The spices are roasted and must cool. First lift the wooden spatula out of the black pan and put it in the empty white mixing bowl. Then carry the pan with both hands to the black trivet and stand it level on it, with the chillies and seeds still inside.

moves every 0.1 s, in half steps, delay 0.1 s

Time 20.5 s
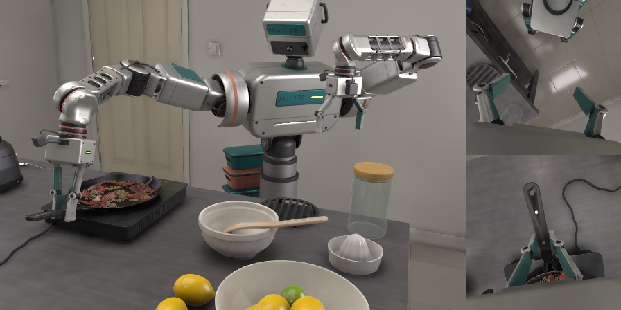C517 R401607489490596472406500534026e422540590 L587580597500600500592500539144e663519633

hold
hold
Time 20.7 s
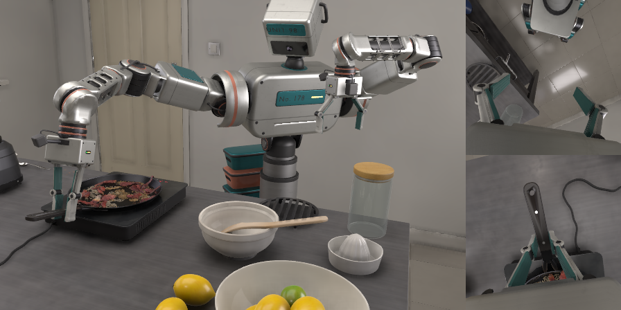C517 R401607489490596472406500534026e422540590 L587580597500600500592500539144e663519633

hold
R492500502500504500500 L494502497498500501500
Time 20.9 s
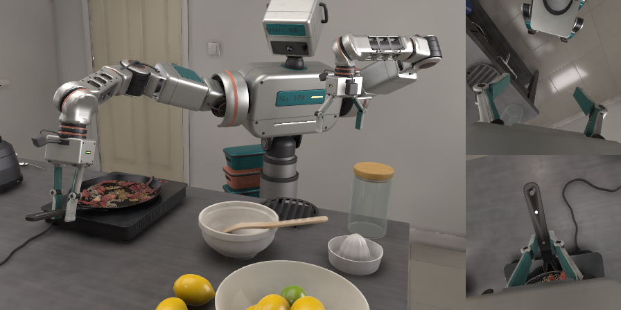C517 R401607489490596472406500534026e422540590 L587580597500600500592500539144e663519633

R483500507500510500500 L487504493497500504500
R468500516500520500500 L477508488493500508500
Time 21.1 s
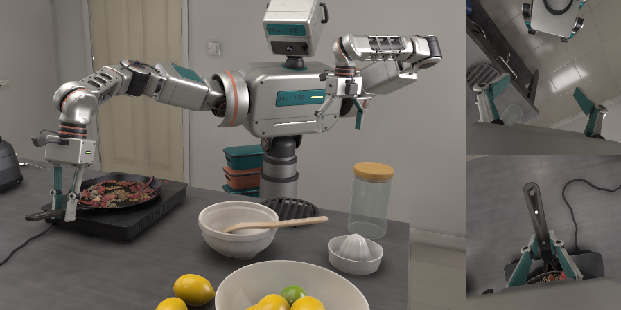C517 R401607489490596473406500534026e422540590 L587580596499600500592501539144e663519633

R454500524500528500500 L467512482490500510500
R441500533500536500500 L455516477487500514500
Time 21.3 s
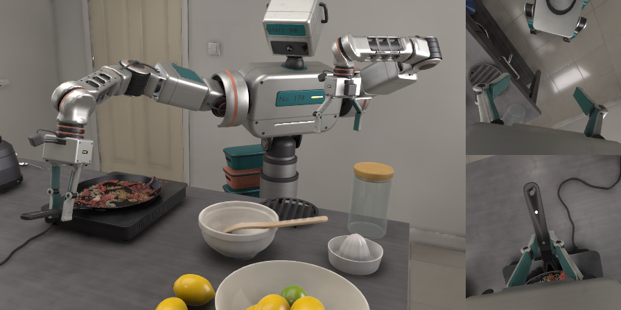C517 R398607491488596473408500540026e422540591 L585581595497600498592503539144e663520633

R431500541500542500500 L445520471485500518500
R426500548500546500500 L441522469484500520500
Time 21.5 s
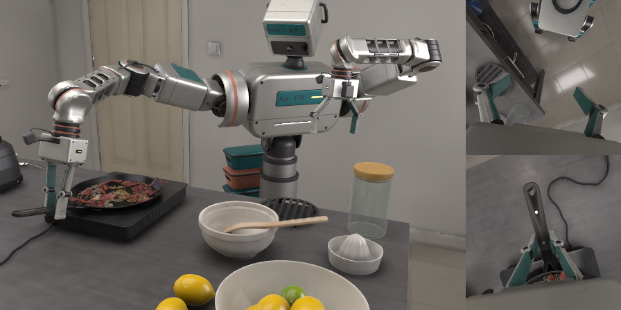C517 R393607493486596475413500549026e421540592 L581582593494600495592508539144e663521631

R427500554500548500500e475512530 L439522468484498520500
R432500559500548500500e473516534 L439522468484498520500
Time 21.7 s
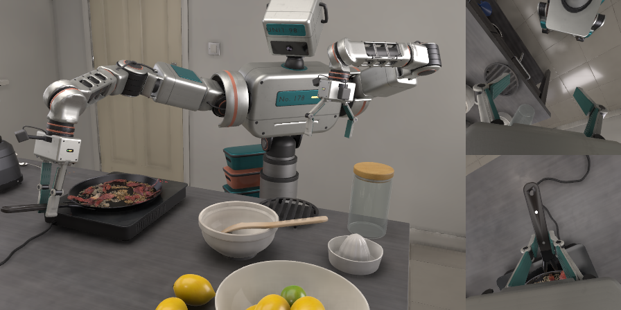C517 R387607497482596477420500560026e419541594 L576584591488599490591515539144e662524630

R435500564500550500500 L438520466484500520500
R440500568500548500500 L438522466482500521500
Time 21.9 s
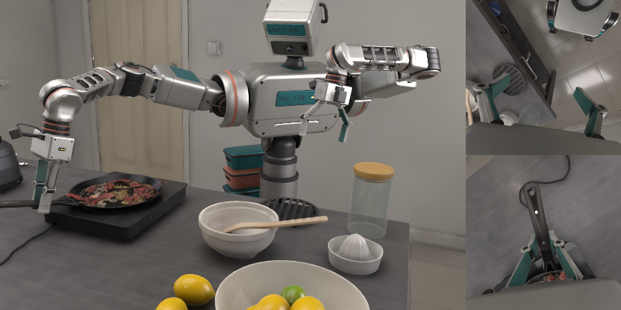C517 R381607502479596479429500571026e417542597 L571586588483598486590521539144e661527628

R446500571500548500500 L440522467482500521484
R451500576500548500500 L439522468482500521500
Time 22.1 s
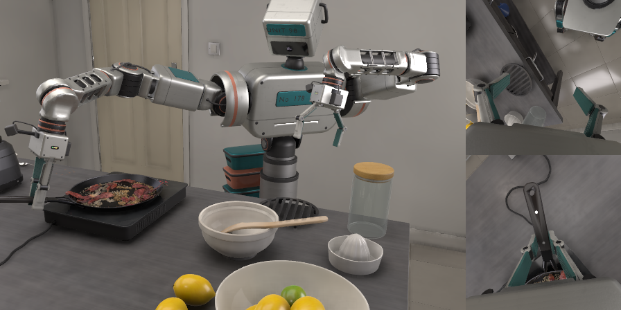C517 R376607508476596482440500580026e415543600 L566588585477596481588528537144e661531626

R455500580500550500500 L439520468484500520460
R462500583500550500500 L439520468484500520460
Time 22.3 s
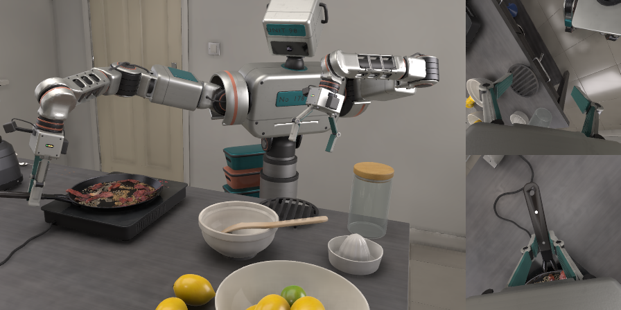C517 R372607514474596486451500587026e412543603 L561590583472593477587535536125e660534624

R468500587500550500500 L440522467484498520460
R478500588500550500500 L439522468482498521460
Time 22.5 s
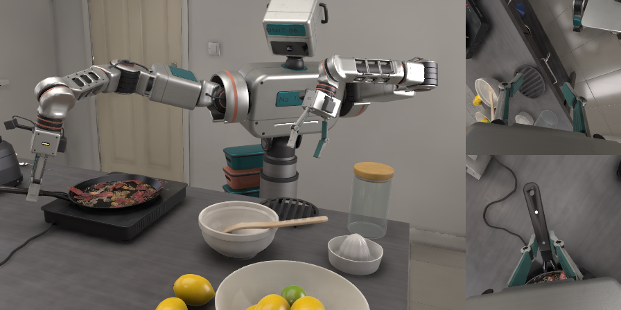C517 R369606520472595489464500593026e411541607 L556591580467590473584541534092e659538622

R488500589501548497500 L439522468482498521460
R506500588501546497500 L440520467482500521475
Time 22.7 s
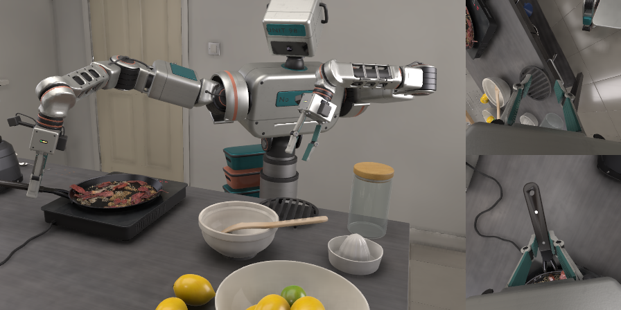C517 R368606527471595493478500597026e410539612 L551593577462587469582548533045e658541621

R522500584501544497500 L440520467482500521500e486556483
R542500571501538497500 L439520470482500521500e483560482
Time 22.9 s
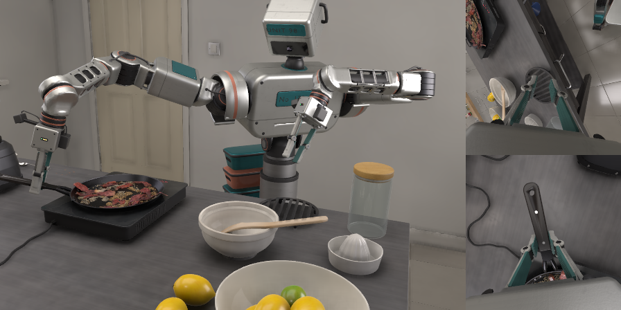C517 R368606534470595497491500600026e409535616 L546595575457583465579554530032e656545619

R554500552501528497500 L439522470484500520500
R562500525501514497500 L439522468484500520500
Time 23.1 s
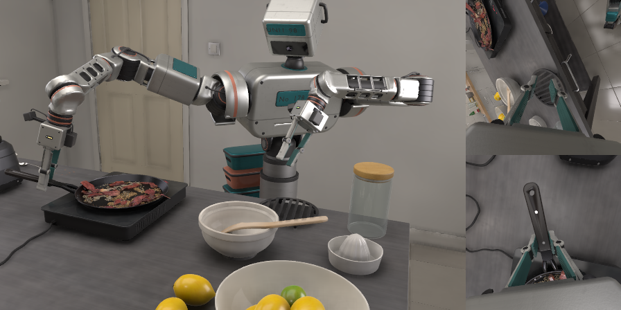C517 R371606540470595500502500600026e409532621 L541596572452579461575560528032e655549618

R566500500501500497500 L440520467484500520500
R564500475501488497500 L440520467482500521500
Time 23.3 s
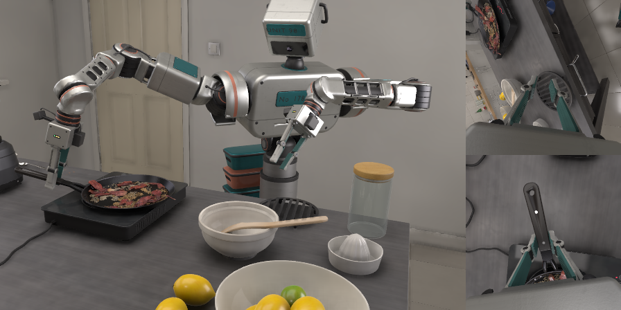C517 R376606542470595501506500600026e409530623 L536598569448574458572565525032e653554616

R564500462501480497500e499510482 L440520467482500521500
R564500459501478497500 L440520467482500521500
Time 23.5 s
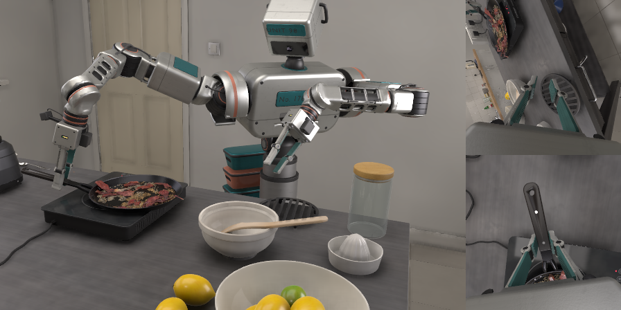C517 R381607540470595500502500600026e410529623 L531600567444569454568570522032e651558615

R569500464501478497500 L440520467482498521500
R576500476501482497500 L441522469484498520500
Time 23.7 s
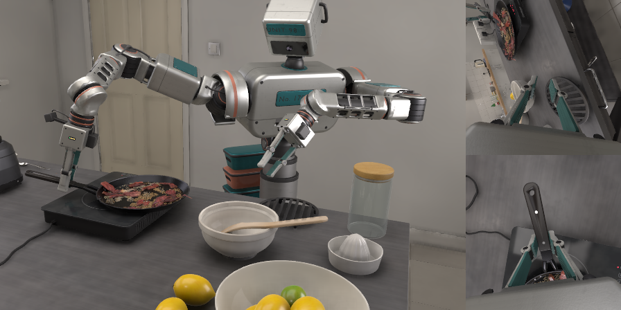C517 R386607537470595499496500600026e410530621 L526601564440564451564575519032e649563614

R582500486 L441522469485500522500
R586500498 L441520469485500522500
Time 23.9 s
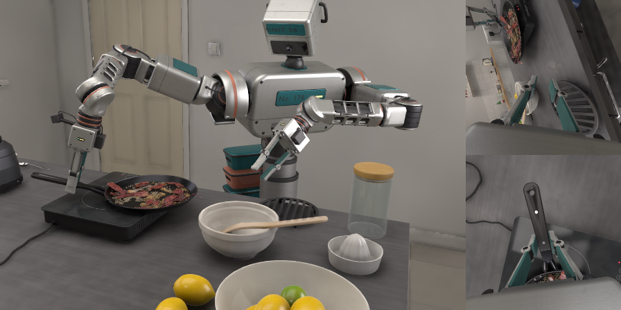C517 R392607535470595497491500600026e410530620 L522603561437558448560579516032e646569614

R588500506501496497500 L441520469482500521500
R585500508 L445518471483500519500
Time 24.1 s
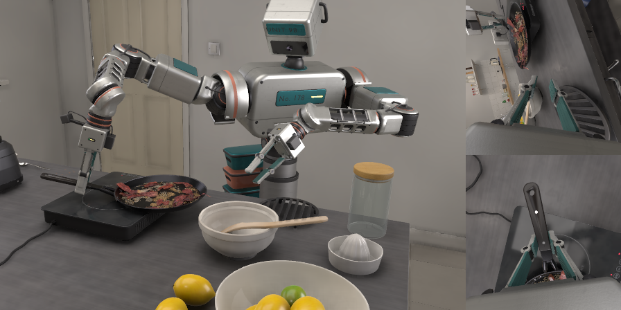C517 R399607534470595497490500600026e410530619 L517605559433552446555583512032e643575613

R576500508 L451516475486500517500
R558500506 L462512482489500513500
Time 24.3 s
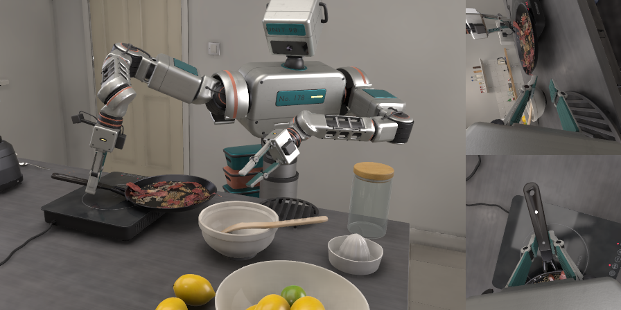C517 R406607535470595497489500599026e411529619 L512607556431546444550586508032e640581614

R541500504 L473510485491498509500
R524500502
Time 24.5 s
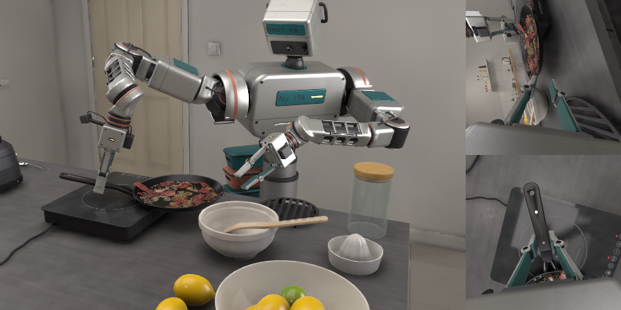C517 R411607536470595497489500599026e411529619 L509608555429542443547588506032e637585614

R513500502 L493502495497500504500
L499500498
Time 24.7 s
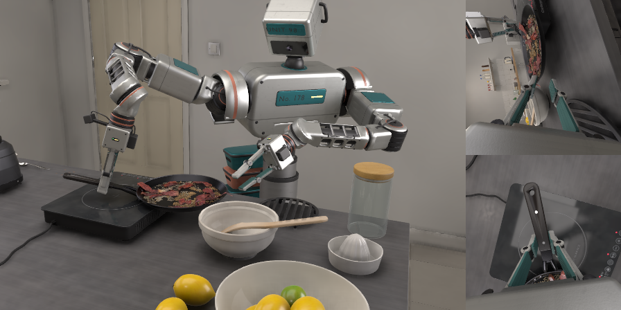C517 R412607536470595497489500599026e411528618 L508608554429540442546589505032e636588615

hold
hold
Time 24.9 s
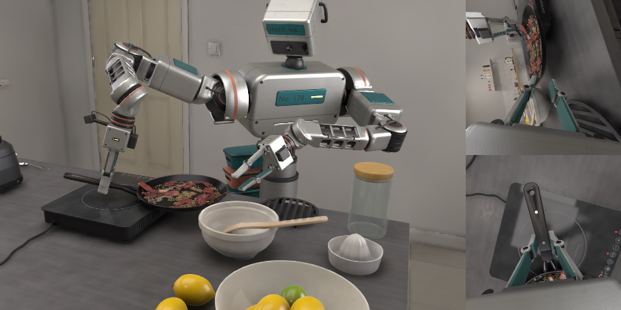C517 R413607536470595497489500599026e411528618 L508608554429539442545589505032e635588615

hold
hold
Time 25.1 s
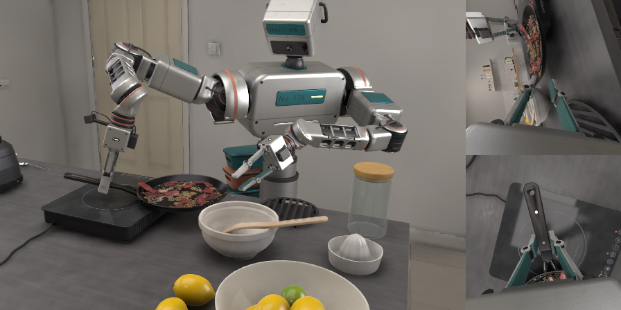C517 R413607536470595497489500599026e411528618 L508608554429539442545589505032e636588615

hold
hold
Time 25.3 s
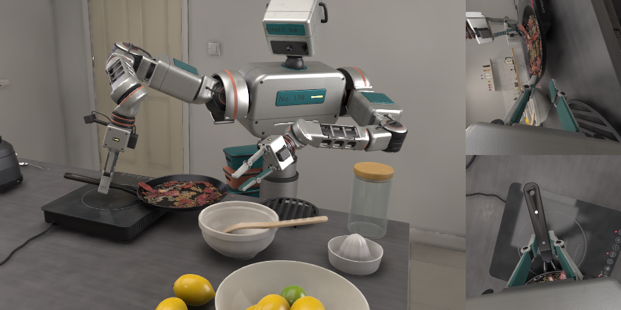C517 R413607536470595497489500599026e411528618 L508608554429539442545589505032e636588615

hold
hold
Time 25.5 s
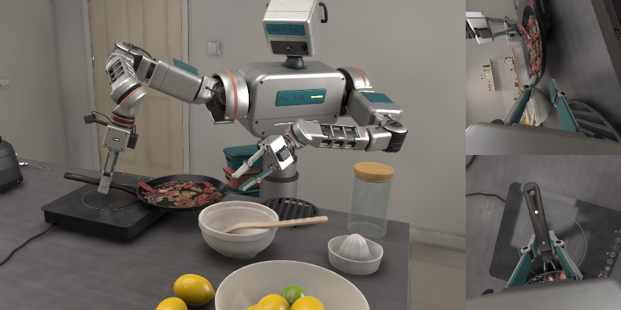C517 R413607536470595497489500599026e411528618 L508608554429539442545589505032e636588615

hold
hold
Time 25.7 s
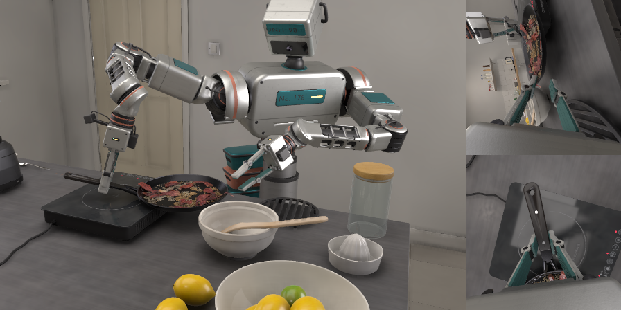C517 R413607536470595497489500599026e411528618 L508608554429539442545589505032e636588615

hold
L495502496
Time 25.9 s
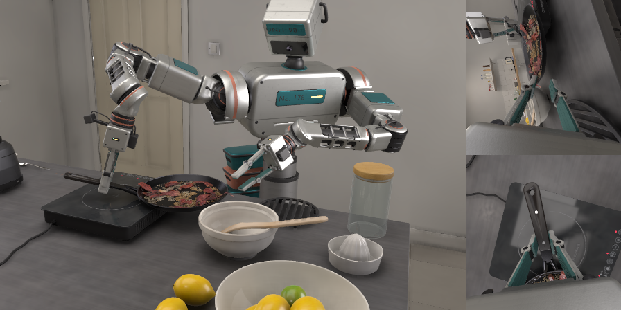C517 R413607536470595497489500599026e411528618 L508608554429539442545589505032e636588615

L491504491
L480510484
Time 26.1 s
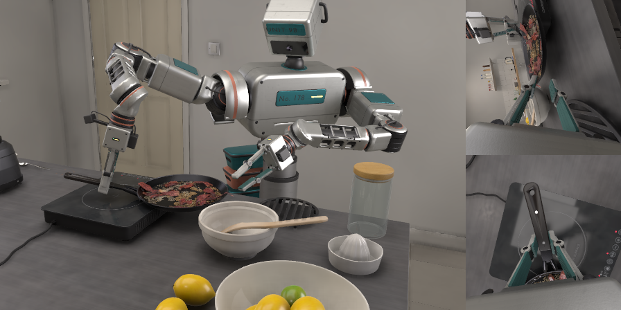C517 R413607536470595497489500599026e411528618 L508608554429539442545589505032e635588615

L474512478
L468514476
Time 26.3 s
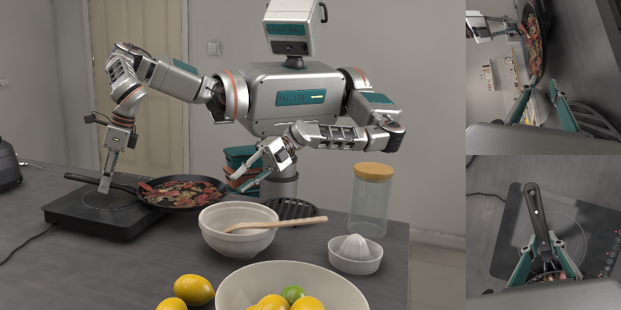C517 R413607536470595497489500599026e411528618 L506609552429539442545589505032e634589615

L472516474
L474514478
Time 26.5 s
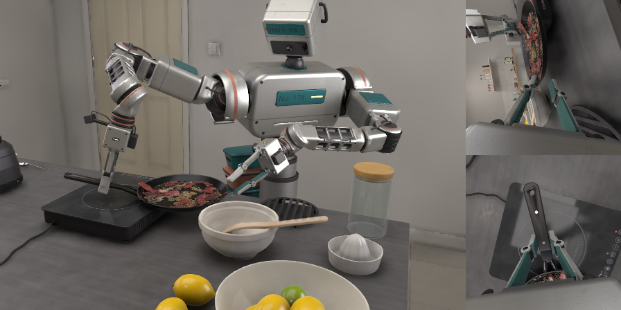C517 R413607536470595497489500599026e411528618 L503610550429539442545589505032e631589614

L478514480e470494496
L481510486e476488495
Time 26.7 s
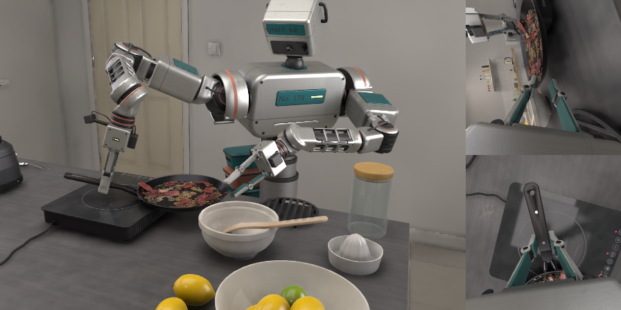C517 R413607536470595497489500599026e411528618 L501611548429539442545589505032e628589614

L487506489e484484493
L493504492e491488496
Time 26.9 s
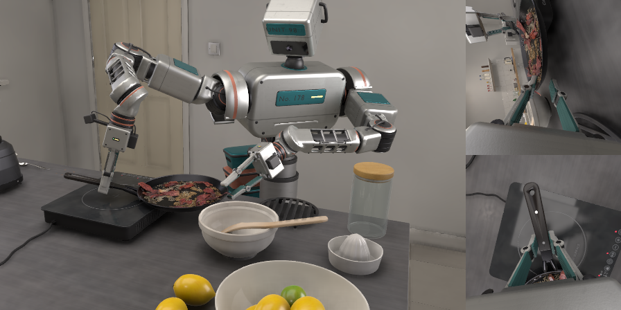C517 R413607536471595497489500599026e411528618 L500612547429539442545589505032e626588614

hold
L499500498
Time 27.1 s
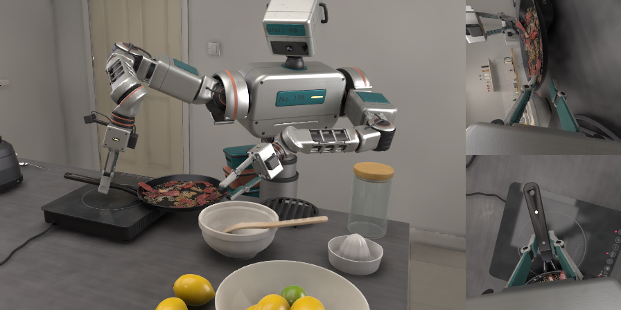C517 R413607536471596497489500599026e411529618 L499613547429539442545589505032e625587613

L500500500500500500468
hold
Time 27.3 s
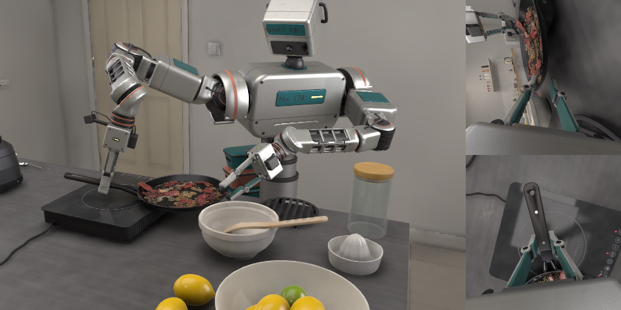C517 R413607536471596497489500599026e411529618 L499613547429539442545589505032e625587613

hold
hold
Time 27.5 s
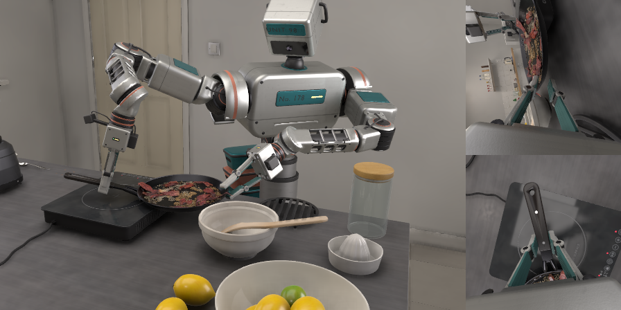C517 R413607536471596497489500599026e411529618 L499612547429539442545589505015e625587613

hold
hold
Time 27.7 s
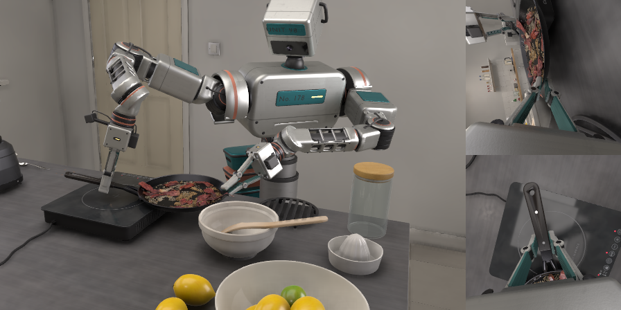C517 R413606536470595497489500599026e411528618 L499612547429540442546589505009e625586613

hold
hold
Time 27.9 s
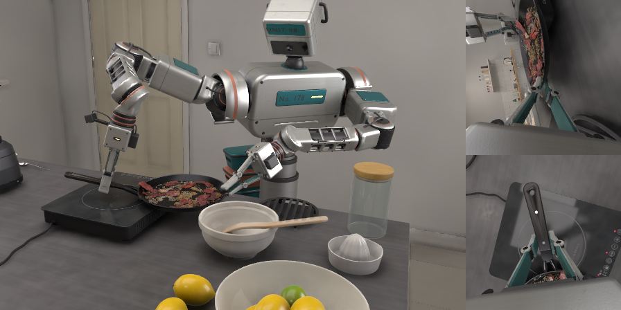C517 R413606536470595497489500599026e411528618 L499612547429540442546589505009e624586613

hold
hold
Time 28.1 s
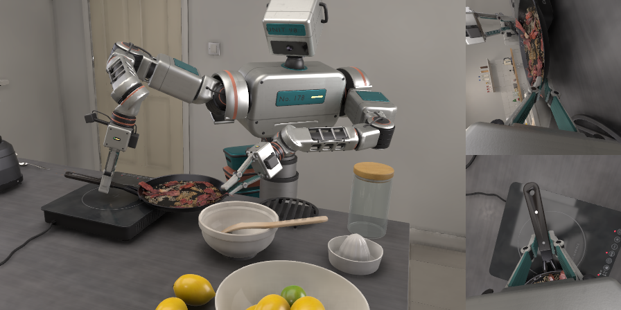C517 R413606536470595497489500599026e411528618 L499612547429540442546588505008e624585613

hold
R498500501 L502498499
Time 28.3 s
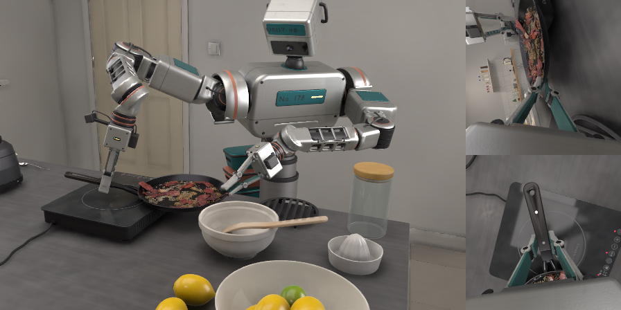C517 R413606536470595497489500599026e411528618 L499612547429540442546588505008e624585613

R498494501 L502492499
R500482500 L503482501
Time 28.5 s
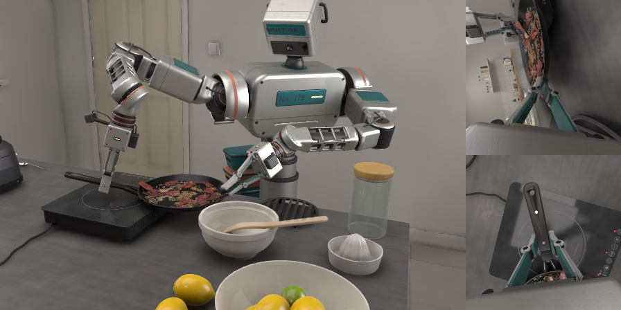C517 R413606536470595497489500599026e411528618 L499612547429541442547588505008e624585613

R500470500 L503468501
R499454498e504488507 L503452501
